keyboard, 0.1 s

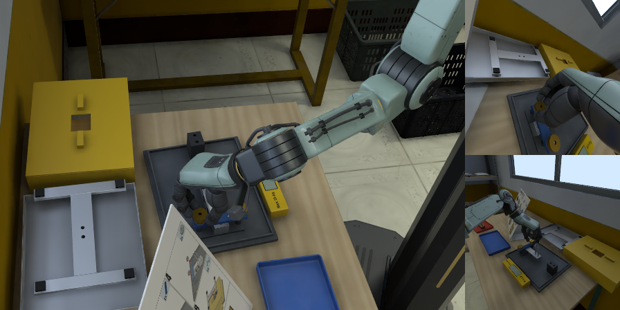R 7 874 641, -1 100 0, -84 0 54, 22, tips 19 36 149, 30 77 150, 8 77 149, -13 51 67. Base. Camera 951, 6 74 67, 100 -8 0

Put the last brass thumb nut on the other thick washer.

> d1 q7 thumb 0 -1 0
